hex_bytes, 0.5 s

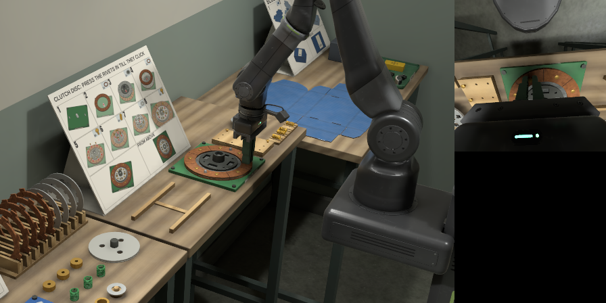R 118 903 1757, 0 100 0, -43 0 -90, 8. Base. Camera 939, 3 45 89, 100 -7 0

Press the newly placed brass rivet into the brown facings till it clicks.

7FA7FE7FC800800800CA5800800800
